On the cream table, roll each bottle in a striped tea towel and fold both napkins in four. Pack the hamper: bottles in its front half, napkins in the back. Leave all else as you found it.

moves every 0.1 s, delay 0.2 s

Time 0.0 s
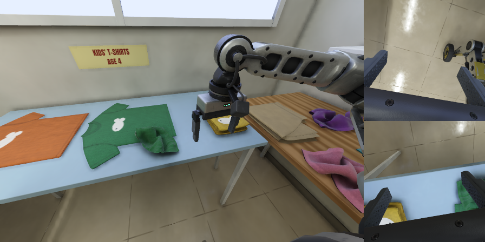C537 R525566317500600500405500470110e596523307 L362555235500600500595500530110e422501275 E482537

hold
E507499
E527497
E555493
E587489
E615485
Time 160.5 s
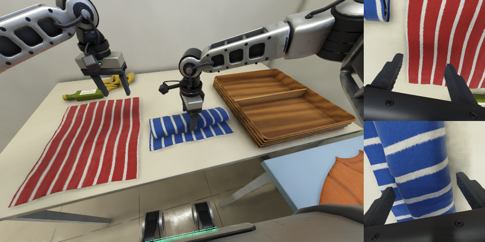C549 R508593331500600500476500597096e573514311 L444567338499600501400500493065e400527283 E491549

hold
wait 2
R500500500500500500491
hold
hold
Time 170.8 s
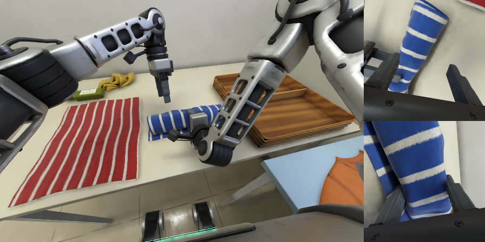C549 R508589330479544587489410543060e551507311 L487574337510593465465537586074e440530298 E491549

L518519488496507496500
L512522488498504498500
L507522489
L503519490500501500500
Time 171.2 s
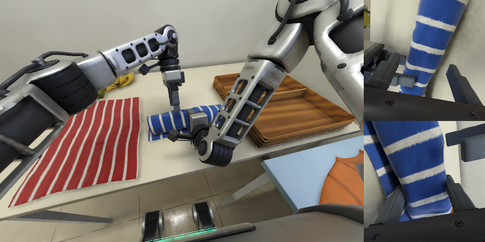C549 R508590330479545587489410543060e551507311 L496582332510590458478543587074e446536298 E491549

L501514493
L501509496
L501505498
hold
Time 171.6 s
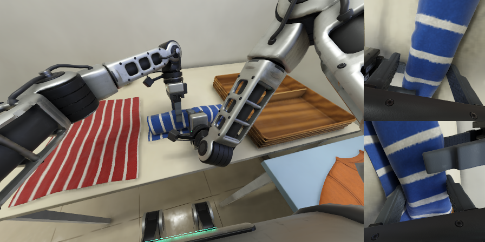C549 R508590330479545587489410543060e551507311 L497589329510590458478543587074e444540298 E491549

hold
L500499500500500500476
hold
hold
L500500500
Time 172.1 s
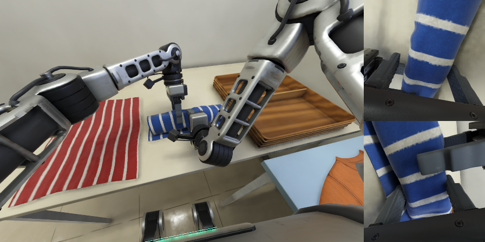C549 R508590330479544587489410543060e551507311 L497589329510590458478543587055e444540298 E491549

L500500500500500500490
L500500500500500500490
L500500500500500500490
L500500499500500500490
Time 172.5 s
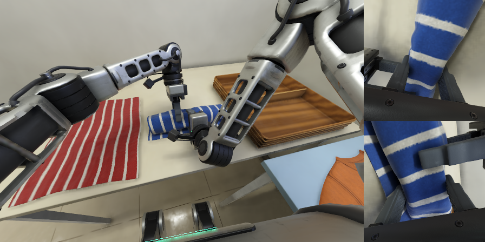C549 R508590330479544587489410543060e551507311 L497589329510590458478543587040e444540298 E491549

L500500499500500500490
L500500500500500500490
L500501500500500500490
hold
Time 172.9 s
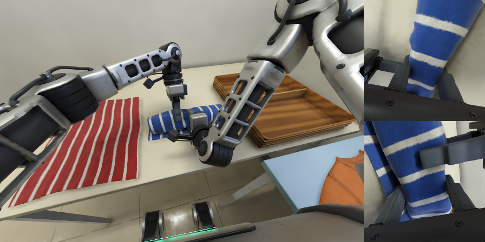C549 R508589330479544587489410543059e551507311 L497589329510590457478544587038e444540298 E491549

hold
hold
R500500500500500500510
R500500500500500500505
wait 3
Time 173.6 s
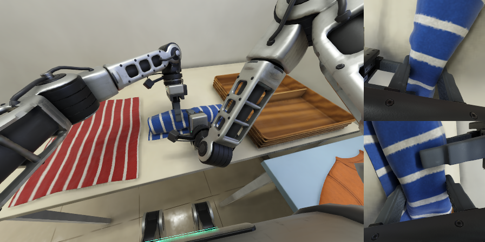C549 R508590330479544587489410543059e551507311 L497589329511590457478544587038e444540298 E491549

hold
hold
hold
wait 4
R501499498500500500503
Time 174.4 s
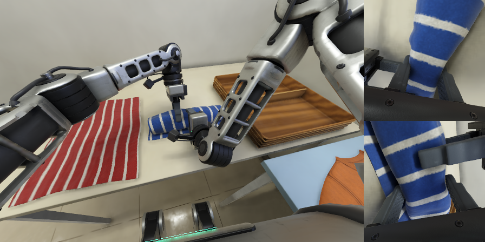C549 R508589330479544587489410543064e551507311 L497589329510590457478544587038e444540298 E491549

R502496495
R504494491498500500506
R505491490495500499500
R507491491492500498500
R510494494488500497500
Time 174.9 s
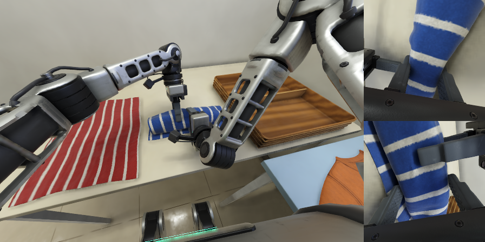C549 R509588327479546586489411545072e553504310 L497589329510590457478544587038e444540298 E491549

R511496495486500497500e535480489
R510495495486500497500e540487489
R511495496486500496503e540490488
R511495497486500496500e537492486
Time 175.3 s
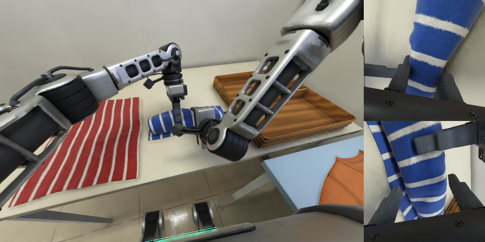C549 R513585324481562577485421560072e567496305 L497589329510590457478544587038e444540298 E491549

R515494499486500497500e540495483
R521493502486500497500e547500480
R526491505487500497500e550507477
R529491506488500496500e548512477
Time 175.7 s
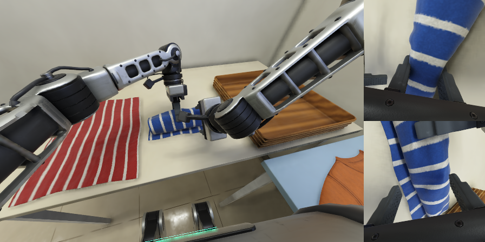C549 R520582323485577561482437575075e585494297 L497589329510590457478544587038e444540298 E491549

R531490507488500496500e543517477 L500499500501500500500
R531490508487500497500e538519478 L500500501503500501500
R531491507487499497500e530522481 L500500501505500501500
R531491507488499496500e524522485 L499500501508500502500
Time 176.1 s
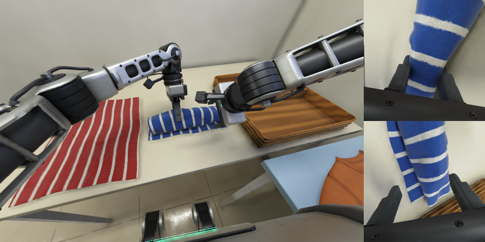C549 R532578326489588546480453586075e605501287 L497589329510590458478543588038e443540298 E491549

R531490507489500497500e519522487 L499500501510500502500
R530489508490500497500e516519489 L500501502512500503500
R530490508492500497500e511512490 L500501502513500503500e487492499
R531490509493500498500 L499501502514500503500
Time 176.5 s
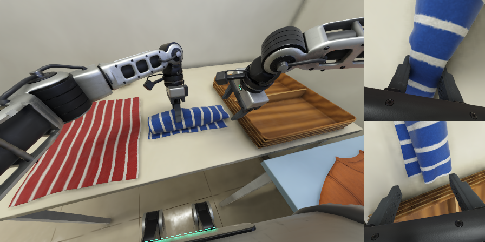C549 R546573329492595529478470593075e614510281 L496589329507595471477530593038e438539298 E491549

R531489509493500498500 L499502502514499503500
R531489509493500498500 L500502502513500503500
R528489508493500498500 L499502503513500503500
R524491507494500498500 L499501503513500504500
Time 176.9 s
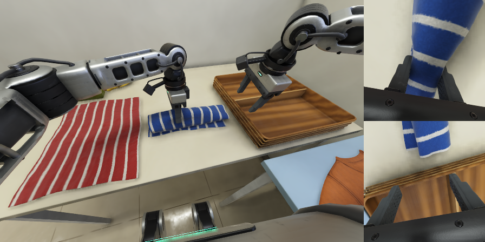C549 R560568333495598518477482596075e618513277 L496590330502600491476509597037e433535297 E491549

R519493506496500498500 L499500502513500504500
R513495504497500498500 L500499502514500503500
R508497503498500499500 L499500503514500503500
L499500503514500503500
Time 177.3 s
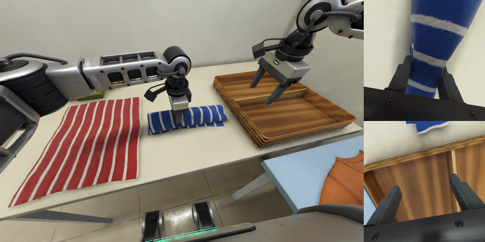C549 R569565336497600510476490597075e618513276 L496590331497599511476488596037e431533297 E491549

L499500503514500503500
L499501502514500504500
L499501502514500504500
L500501502514500503500
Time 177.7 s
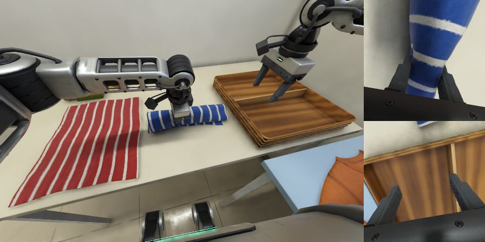C549 R571564336498600508476491597075e618513276 L496589332492594532478467592037e431530297 E491549

L499502503513499503500
L499502502513499503500
R500500500 L499502502513500504500
L500502502514500504500
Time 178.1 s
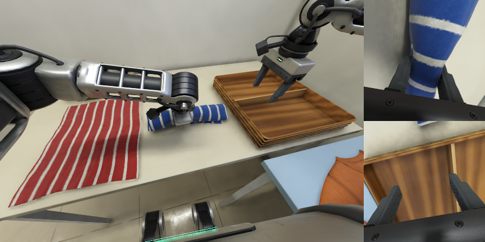C549 R571564336498600508476491597075e618513276 L496589333487585551479448583037e432529297 E491549

L500502503514500503500
L499503502513500503500
L499503502512500503500
L500503502511500503500
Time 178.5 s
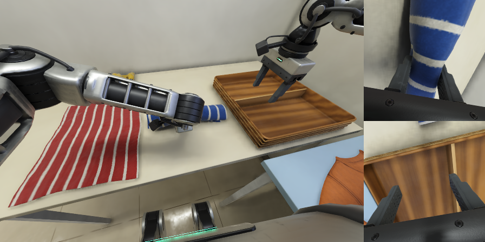C549 R571564336498600508476491597075e618513276 L496589333483572568483430570037e436529298 E491549

L500502502508500502500
L499502501505500501500
L499502501503500501500
hold
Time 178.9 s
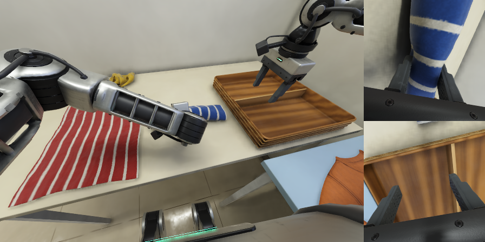C549 R571564336498600508476491597075e618513276 L495590334481560578486420558037e439530298 E491549

hold
L500501501500499500510
L500501500500499500508
hold
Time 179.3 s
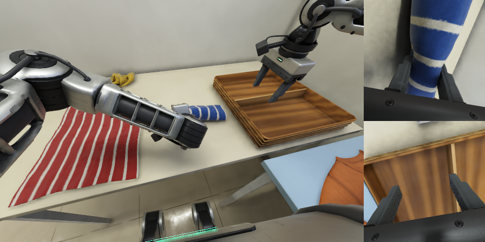C549 R571564336498600508476491597075e618513276 L495590334481558579486419557042e440531298 E491549

L500497497
L501495494499500500504
L503492490e505489500
L504490486499500499507e507481500
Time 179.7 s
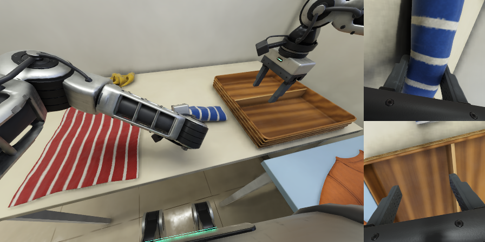C549 R571564336498600508476491597075e618513276 L495590333480558579486419557046e440530298 E491549

L501488484495500498500e499483499
L498487484490500498506
L496489487487500497500
L495490489485500496505
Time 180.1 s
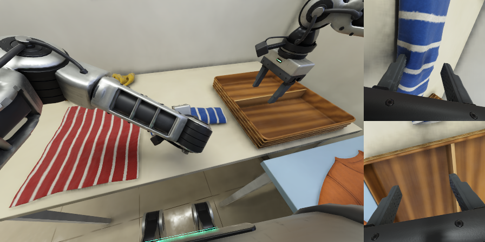C549 R571565336498600508476491597075e618513276 L496586327481563575485422561061e440524298 E491549

L494491490485500496500
L494491490485500497504
L491491490486500497500
L485491492487500497500
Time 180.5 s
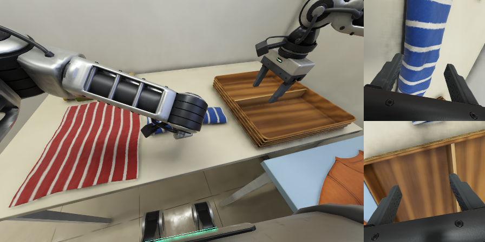C549 R571565336498600508476491597075e618513276 L494581322485579560481439577070e431522296 E491549

L479492494489500497500
L475493496492500498500
L473493496494500499500
L473493496494500499503
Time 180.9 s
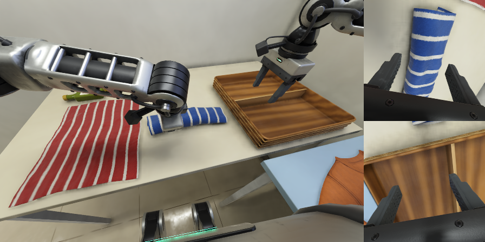C549 R571565336498600508476491597075e618513276 L487577318489589544479455586070e419521293 E491549

L473493497494499498500
L473494497494499498500
L473493497493500499500
L473493497493500499500
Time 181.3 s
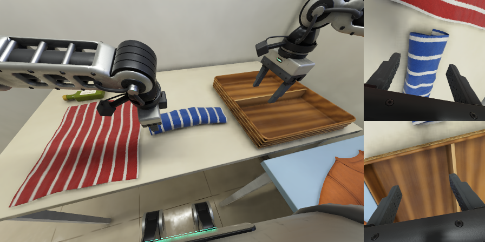C549 R571565336498600508476491597075e618513276 L474574317491593536477463590073e406520286 E491549

L473493497494500499500
L473493496494500499500
L473493496493500499500
L473493497493500498500
